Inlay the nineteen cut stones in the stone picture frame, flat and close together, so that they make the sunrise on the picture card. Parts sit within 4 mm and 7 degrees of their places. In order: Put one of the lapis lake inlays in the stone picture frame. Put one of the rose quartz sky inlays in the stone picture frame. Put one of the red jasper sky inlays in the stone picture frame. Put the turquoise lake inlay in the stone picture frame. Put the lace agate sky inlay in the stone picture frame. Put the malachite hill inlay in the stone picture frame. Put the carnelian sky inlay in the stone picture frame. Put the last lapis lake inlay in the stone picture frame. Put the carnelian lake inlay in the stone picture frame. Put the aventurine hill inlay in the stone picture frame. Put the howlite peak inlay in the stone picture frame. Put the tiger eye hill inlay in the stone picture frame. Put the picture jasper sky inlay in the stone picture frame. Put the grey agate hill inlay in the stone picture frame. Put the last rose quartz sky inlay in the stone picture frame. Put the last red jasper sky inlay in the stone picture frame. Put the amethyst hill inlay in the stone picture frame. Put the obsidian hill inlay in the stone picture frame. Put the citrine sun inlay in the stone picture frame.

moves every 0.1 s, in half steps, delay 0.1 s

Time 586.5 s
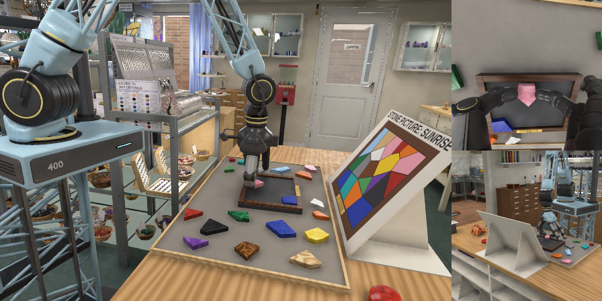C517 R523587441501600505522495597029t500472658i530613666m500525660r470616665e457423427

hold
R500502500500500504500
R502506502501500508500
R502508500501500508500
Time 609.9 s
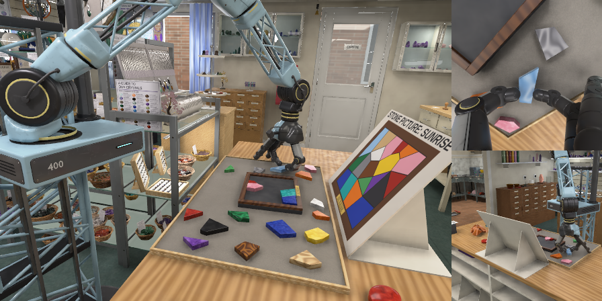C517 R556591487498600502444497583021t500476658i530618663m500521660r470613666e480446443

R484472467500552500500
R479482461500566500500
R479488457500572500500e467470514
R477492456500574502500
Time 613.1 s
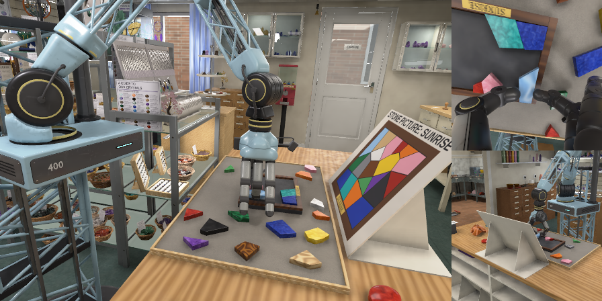C517 R523587423499600498493498400021t500476658i530618663m500521660r470613666e457431463

hold
hold
R500502502500500498500
R500506502
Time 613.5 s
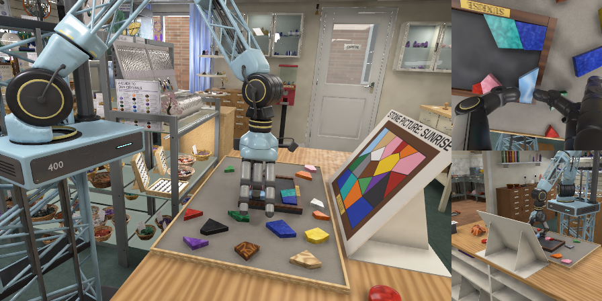C517 R523587423499600498493497400021t500476658i530618663m500521660r470613666e457431463

R498508502
R498510500
R498508498
R498506498
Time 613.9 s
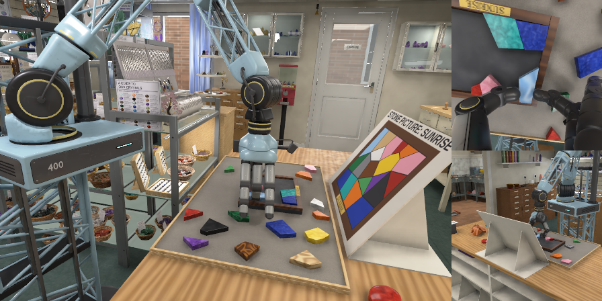C517 R523589423500600497493497400021t500476658i530618663m500521660r470613666e458431463

R498502498500500498500
hold
hold
hold
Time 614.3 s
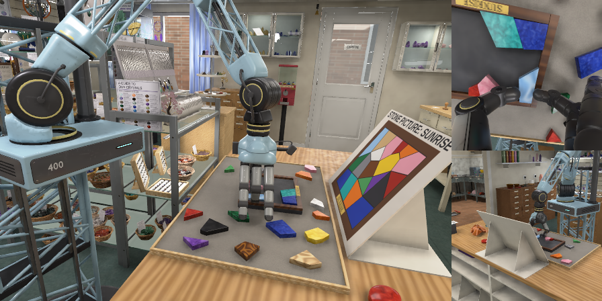C517 R523589423501600497493497400021t500476658i530618663m500521660r470613666e458431463

Rt500501500
R498500500m500499500
Rt500499500m500501500
hold
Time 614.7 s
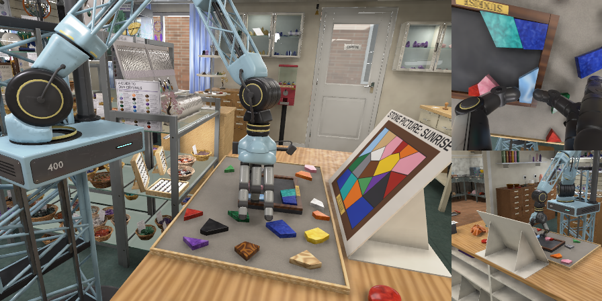C517 R523590423501600497493497400021t500476658i530618663m500521660r470613666e458431463

Rt500498500m500502500
Rt500498500i500503497m500503500r500505496
Rt500498500i500505496r500508494
Rr500509493
Rr500507495
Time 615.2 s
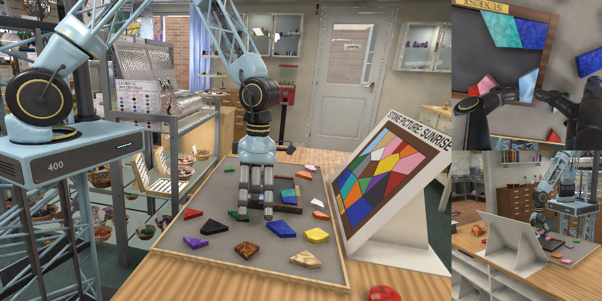C517 R523590423501600497493497400026t500474658i530618663m500524660r470617663e458431463

Ri500505496r500504496
Rr500502498
hold
hold
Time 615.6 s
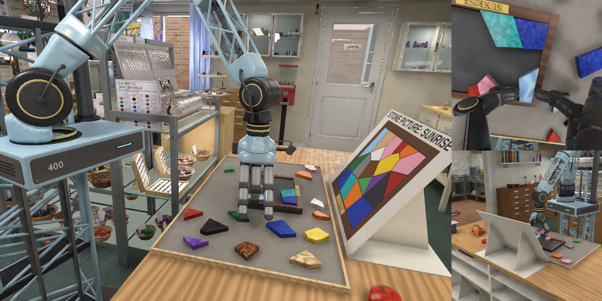C517 R523590423501600497493497400027t500474658i530623658m500524660r470623658e458431463

R500490498500502500500t500496500m500503500
R498480496500506500500t500493500m500507500
R493474486500518500500
R488476473500536502500
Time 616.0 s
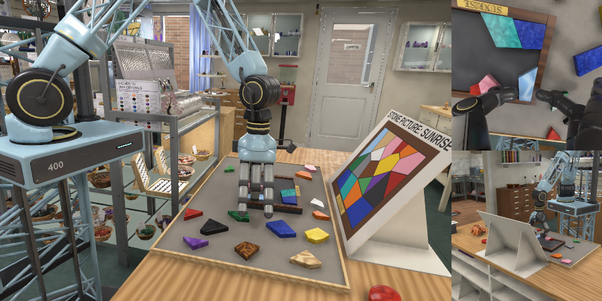C517 R522588423501600497491497400033t500471658i530624657m500527660r470624657e457430463

R483482459500554502500
R480492449500564500500
R478498445500570500500
R478504445500570502500e519518515
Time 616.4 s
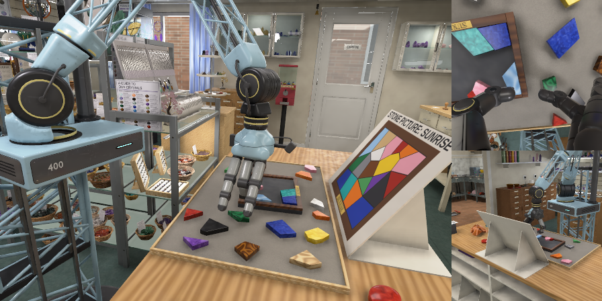C517 R519584415500600498456498410041t500467658i530624657m500531660r470624657e456430464

R479510453500560502500
R483518461500548502500
R488526473498532500500
R495532486498518500500
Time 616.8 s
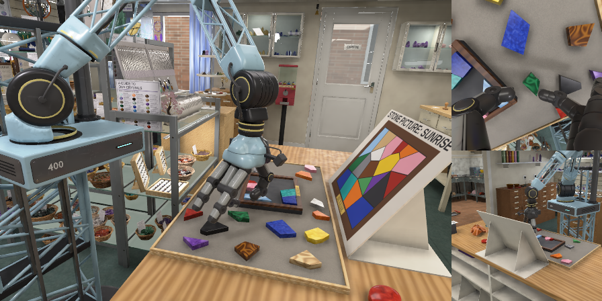C517 R514586405498600499421498439041t500467658i530624657m500531660r470624657e460434465

R498524496
R500514496500502500500
hold
hold
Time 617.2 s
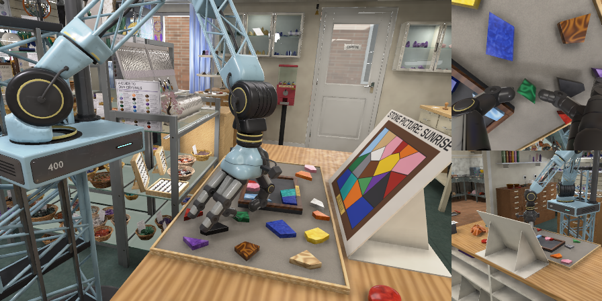C517 R514591403498600498416497446041t500467658i530624657m500531660r470624657e464437465

R500500502
hold
Rt500504500m500498500
R498506500500498500500t500507500m500495500
R498510498
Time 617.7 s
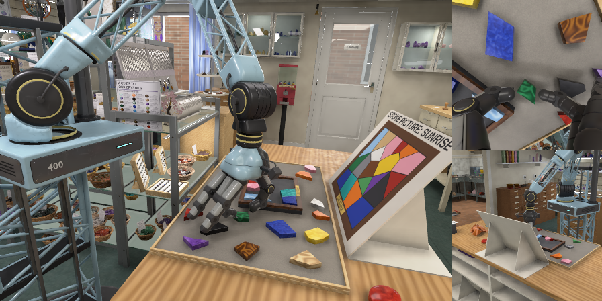C517 R514591403498600498416497446040t500467658i530624657m500531660r470624657e464437465

R500508498500498500500m500495500
Rm500495500
Rm500495500
Rt500501501m500500499
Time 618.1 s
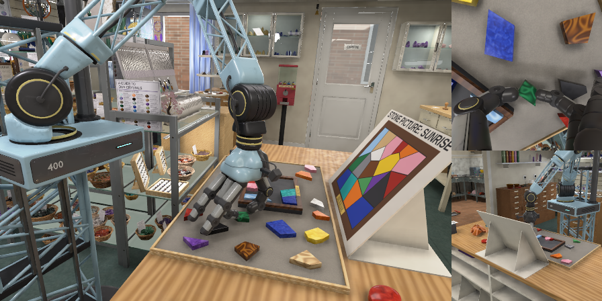C517 R514592403498600498417497444028t500474657i530624657m500525660r470624657e465437464

Rt500502501
Rt500498501m500497499
R500500500t500498500i500497503m500496499r500496504
Ri500495504r500495505
Ri500495504r500493506
Ri500496503m500497499r500496503
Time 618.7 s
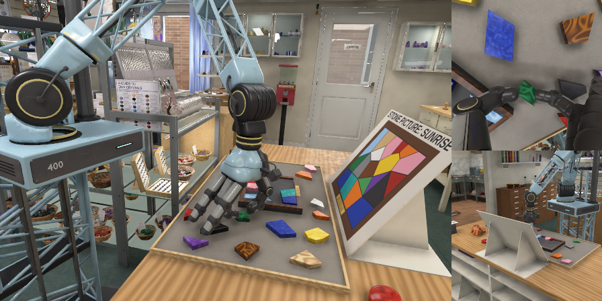C517 R514592403498600498417497445027t500474657i530621661m500524660r470621660e465437464

Ri500495504r500499501
Ri500498502m500499500r500502498
Rt500497501i500503498m500503500r500504496
Rt500495501i500507494m500506500r500505496
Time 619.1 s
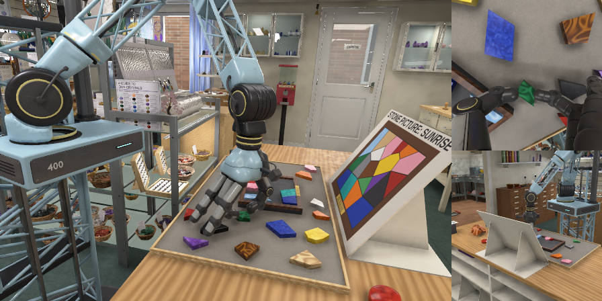C517 R514592403498600498417497444026t500473657i530617663m500523660r470618662e465437464

Ri500507494m500506500
Rt500495501
Rt500495501r500505496
Rt500496502m500501500
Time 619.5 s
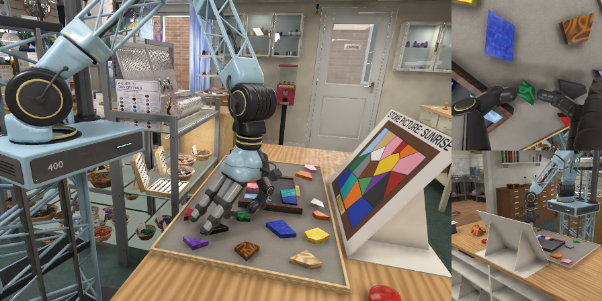C517 R514592403498600498417497444036t500470657i530624658m500529660r470622659e465437464

Rt500496502
Rt500499501
Rt500501500
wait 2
R498502498t500504500m500497500
R498506498t500506500m500495500
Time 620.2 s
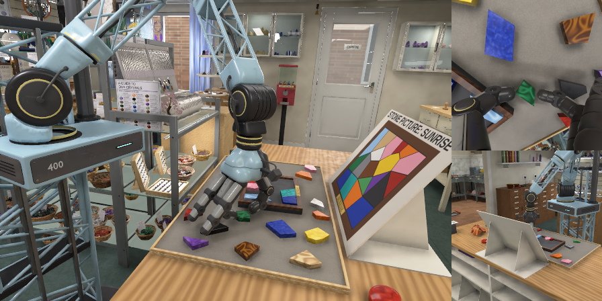C517 R514592403498600498417497444039t500467658i530625657m500529660r470625657e465437464

hold
Rt500504500m500495500
Rt500499499m500499499r500499500
Rt500500499i500497502m500498499r500496503
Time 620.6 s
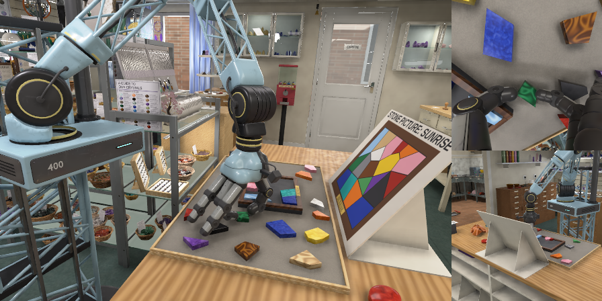C517 R514593403498600498417497444031t500471659i530625657m500526660r470625657e466438464

Rt500501499i500496504m500497499r500493506
R500500500i500495504r500495504
R500498500i500493505r500495504
R500490500t500502499i500495504r500495504
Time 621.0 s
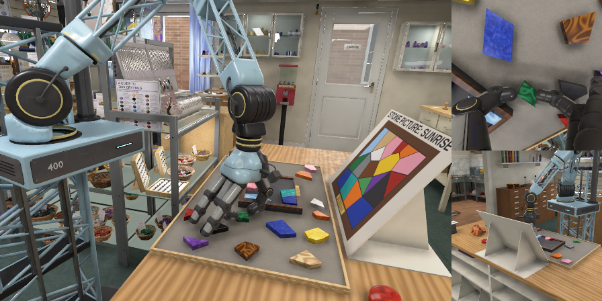C517 R513593403498600498417497445031t500471658i530620661m500525660r470618662e466438464

R502480502500502500500i500495504r500496503
R515466513500504500500
R534460528500504500500
R557468546500508500500
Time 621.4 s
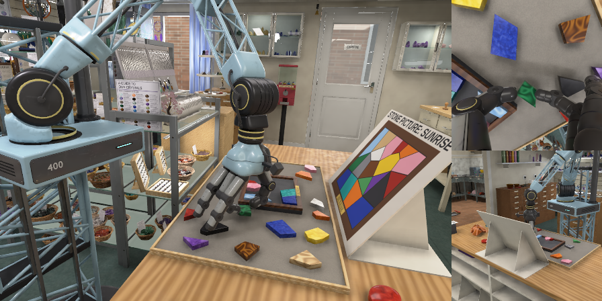C517 R516588405498600498416497446031t500471658i530614666m500525660r470614665e463436465

R574484559500512500500
R574496559500510500500
R564500551500508500500e517536537
R549502539502508500500
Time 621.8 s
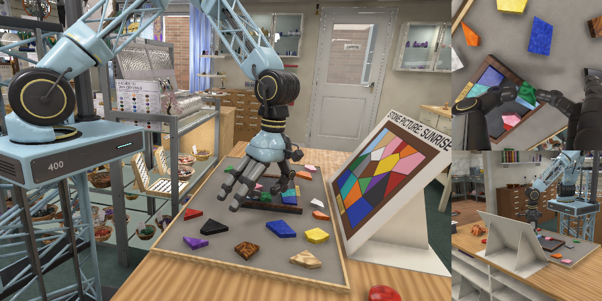C517 R531585416498600498412497452031t500471658i530614666m500525660r470614666e463440474

R536506527
R521508514
R508506503
R502504500500502498500
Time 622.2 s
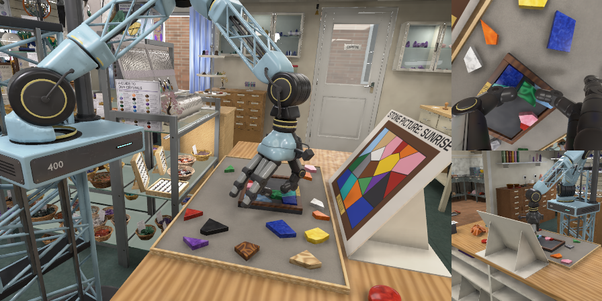C517 R537586421497600499411497455031t500471658i530614666m500525660r470614666e466446478

hold
hold
hold
R500500500
R502502500498502498500
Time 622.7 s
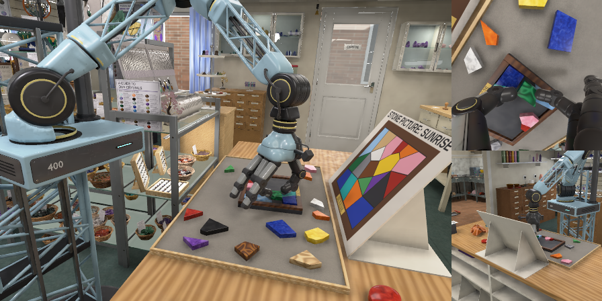C517 R537586421498600498410497456031t500471658i530614666m500525660r470614666e466446478

R502504500
R500506500
R500510500
R500510500
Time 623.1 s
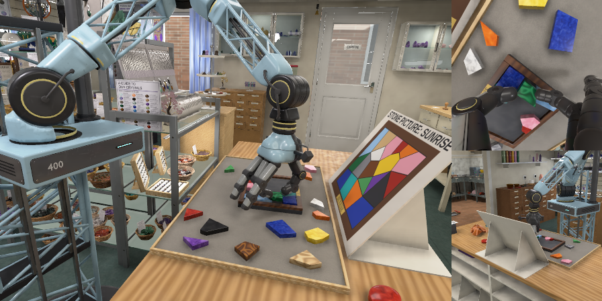C517 R538587421499600497410498457031t500471658i530614666m500525660r470614666e466446479

R500506498
R500502494
R502500494
hold
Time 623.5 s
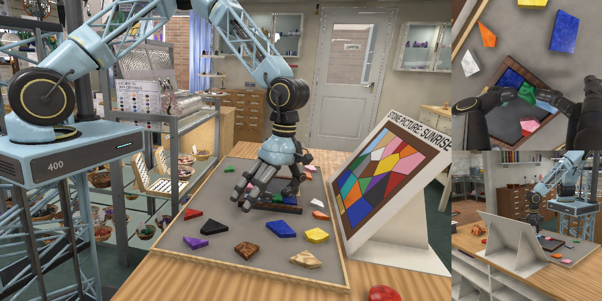C517 R538589420499600497410498457031t500471658i530614666m500525660r470614666e467447478

hold
hold
Rt500501500m500498500
Rt500501500m500499500
Rt500499500m500501500
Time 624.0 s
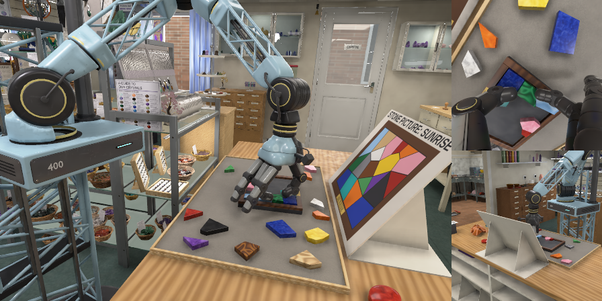C517 R538589420499600497410498457031t500471658i530614666m500525660r470614666e468447478

hold
Rt500498500m500502500
Rt500497500i500504497m500504500r500504497
Rt500498500i500508494r500508494
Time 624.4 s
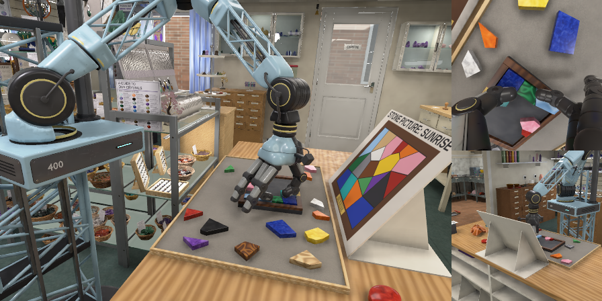C517 R538589420499600497410498457033t500470658i530614666m500526660r470614665e468447478

Rt500499500i500509493r500509493
Ri500506494
Ri500504497r500504497
Ri500503497
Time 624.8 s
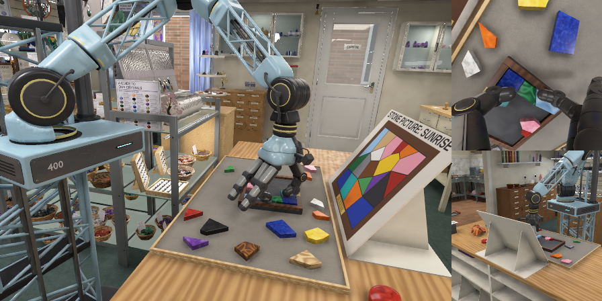C517 R538589420499600497410498457038t500468658i530622660m500529660r470623659e468447478

Rr500501499
Ri500502498
hold
Rr500503497
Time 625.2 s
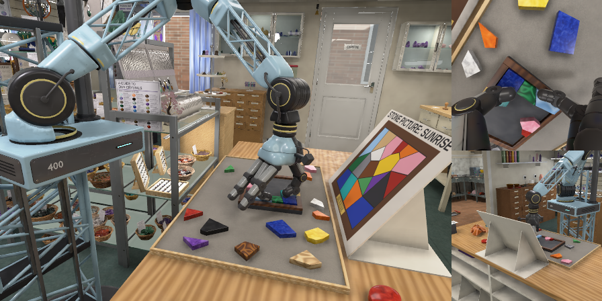C517 R538589420499600497410498457038t500468658i530625657m500529660r470622659e468447478

R502496498t500504500m500496500r500503497
R506492496t500505500m500495500
R519490489500500502500t500505500m500495500
R539492481t500504500m500496500
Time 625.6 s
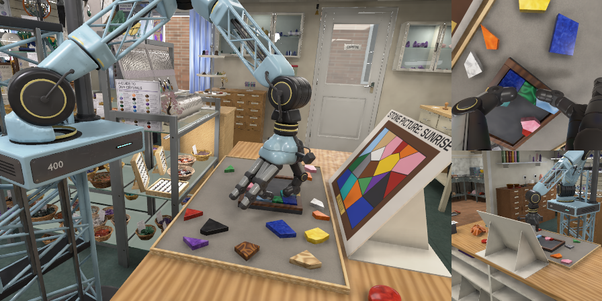C517 R539588420498600497410498457031t500472658i530625657m500526660r470621660e468447478

R558498472498500504500t500499500i500499501m500498499r500503497
R574500467498500506500t500500499i500495505m500497499r500501499e551550484
R576502464t500501500i500501500m500499500r500504496e555554478
R568506467500500504500t500501499i500499500m500498499r500504496
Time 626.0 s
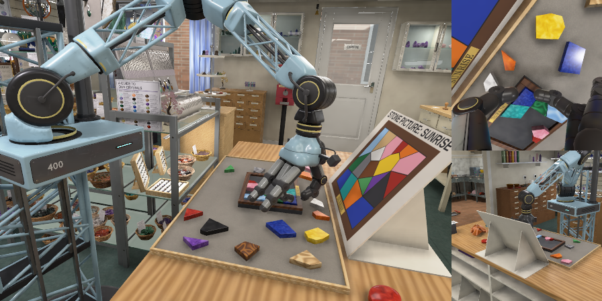C517 R552587413495600496410494457026t500473658i530623659m500523660r470619662e475454475

R550510474t500502500i500502498m500501500r500503497
R535518483500500500500i500502498
R518520493r500503497
R506514498i500505496r500503497
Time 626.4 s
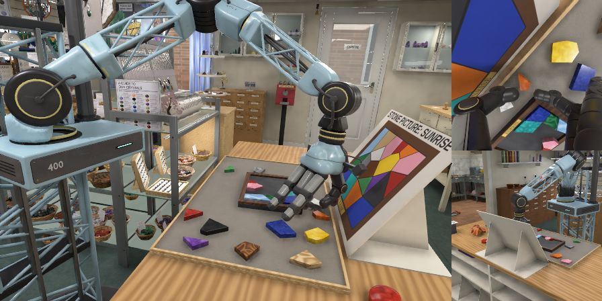C517 R562590409493600496410492457025t500474658i530622660m500523660r470618663e484463470

R500506498r500503497
Ri500502498
R500500500r500505496
Rr500506495
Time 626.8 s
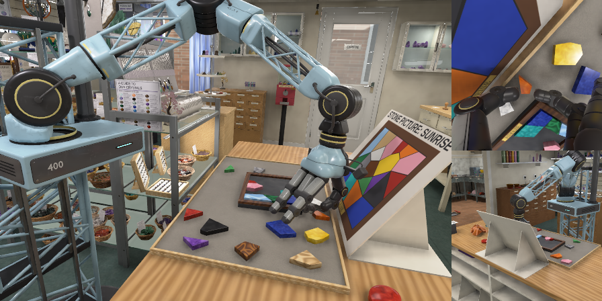C517 R562591408493600496410492457025t500475658i530625657m500523660r470615665e485465470

hold
R500502500t500503500m500497501r500507494
R500508498t500507500m500494501
R500510498t500505500m500495500
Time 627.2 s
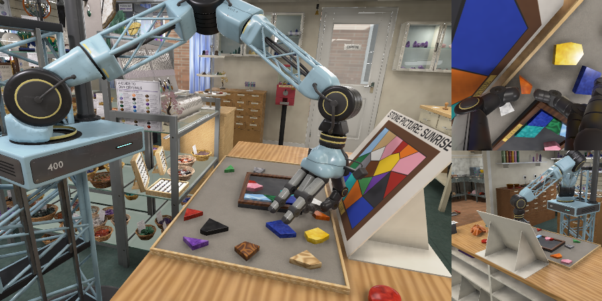C517 R562592409493600496410492457022t500476658i530625657m500522660r470621660e485465470

R500506500t500504500m500495500
Rt500503500m500495500
R498500500t500499499i500498502m500497498r500499501
Ri500495505r500497503
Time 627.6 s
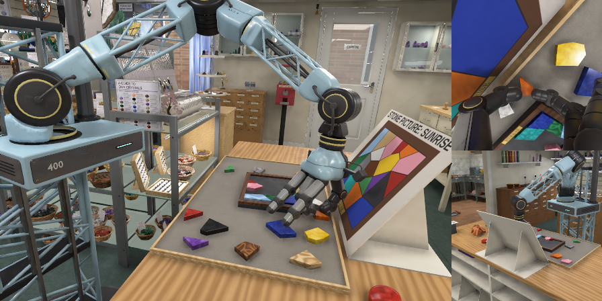C517 R562593408493600496410492457015t500480659i530625657m500518661r470625657e486465470

Ri500494505r500495504
Rt500502499m500497499r500495504
Ri500497503
Ri500496503r500495504
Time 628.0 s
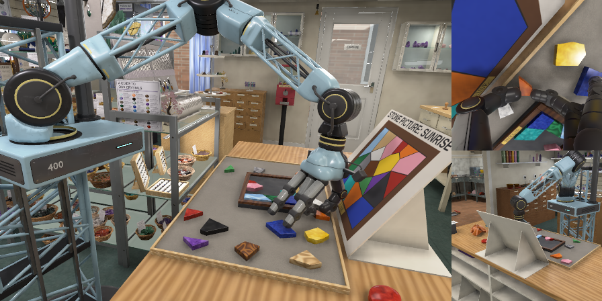C517 R562593408493600496410492457015t500478658i530619662m500517660r470619662e486465470

R500494500r500495504
R500484500
R494472506500490500500i500497502
R487462515500476500500
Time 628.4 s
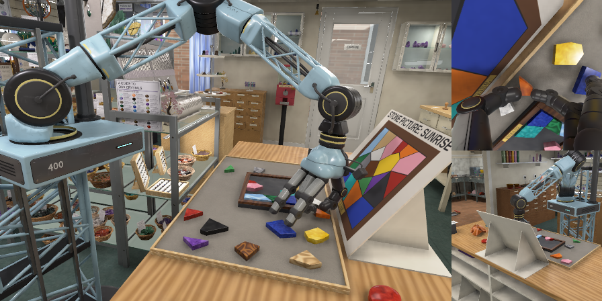C517 R562591409493600496410492456015t500479658i530615665m500517660r470614665e485464470

R476462526500458500500
R469472536500442500500
R459484545498430502500e453450515
R457488549498426502500e453450513
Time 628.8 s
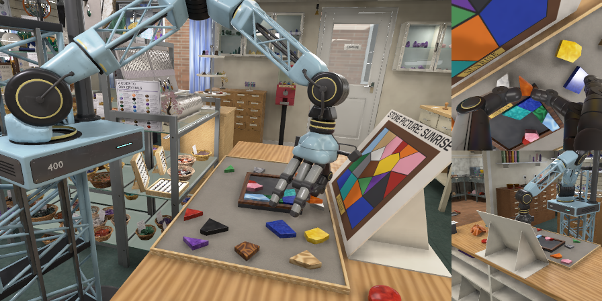C517 R557584415495600494431493428015t500479658i530613666m500517660r470614666e478455471

R458492551500424500500e452448505
R457494547500424500500
R457496549500424502500
R457496549500426502500
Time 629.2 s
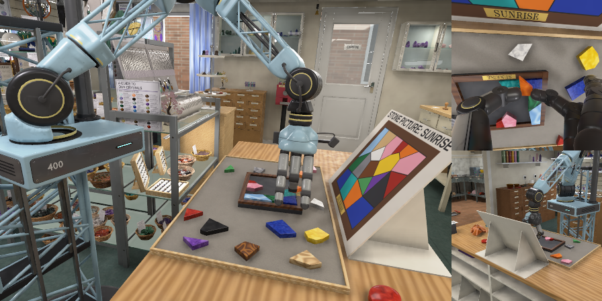C517 R548583425499600492481492402015t500479658i530613666m500517660r470614666e468444472

R457498547500426500500
R457498547500424500500
R457498549500424502500
R457500549500426502500
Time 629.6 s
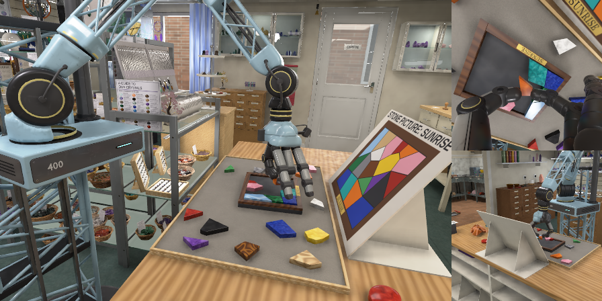C517 R539582436503600492537491408015t500479658i530613666m500517660r470614666e459434468

R457502547500426500500
R459502545502426500500
R463502543502434502500
R469504536500444502500
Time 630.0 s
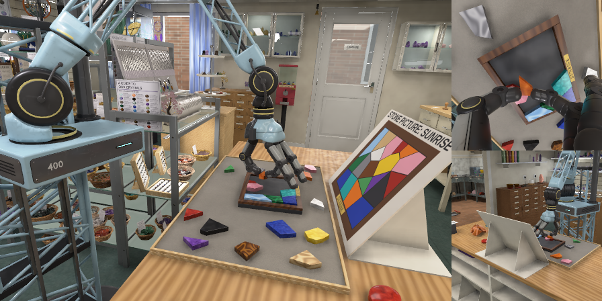C517 R531583447507600495580491441015t500479658i530613666m500517660r470614666e452426462

R474506530500454500500
R482510521502466500500e495496492
R489512511502480502500e502502496
R494512506500492502500e506504498
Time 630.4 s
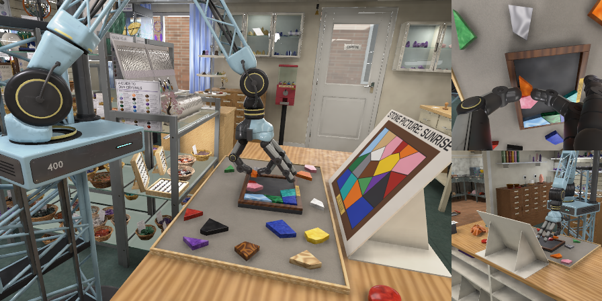C517 R526585452508600497595492469015t500479658i530613666m500517660r470614666e450424459

Re506502498
R500502500
hold
hold
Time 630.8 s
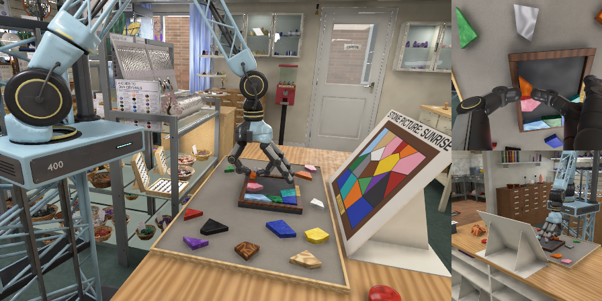C517 R525586453507600497595492471015t500479658i530613666m500517660r470614666e451424459

hold
R498502500
R496504500
R496506498502502500500
R498508498
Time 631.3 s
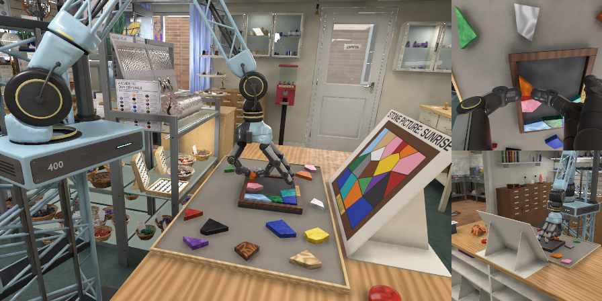C517 R525587453507600497595492470015t500479658i530613666m500517660r470614666e451425459

R500510498
R500512500
R498510498
hold
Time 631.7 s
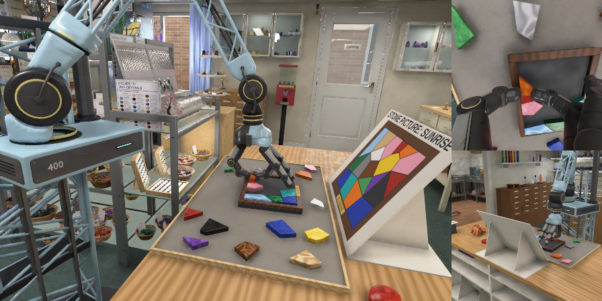C517 R525589453507600498595492470015t500479658i530613666m500517660r470614666e453426458

R498502498
hold
hold
hold
Rm500498499
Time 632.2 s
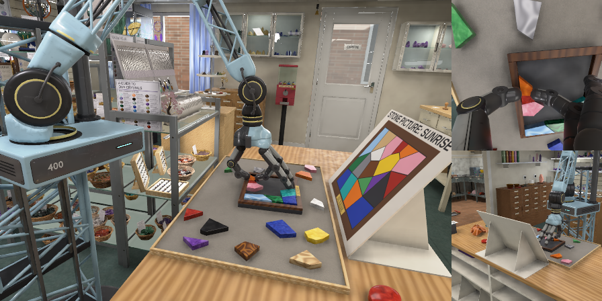C517 R525590452507600498595492470015t500479658i530613666m500517660r470614666e453426458

Rt500501500m500499500
Rt500499500m500501500
hold
Rt500498500m500502500
Rt500498500i500505497m500504500r500504497
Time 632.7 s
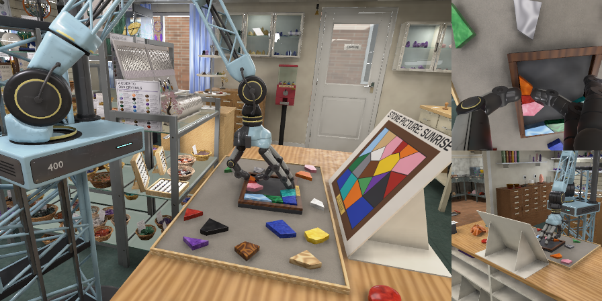C517 R525590452507600498595492470016t500478658i530613666m500518660r470614666e453426458

Ri500508494m500503500r500507494
Ri500508493r500508493
Ri500506495r500507494
Ri500505496
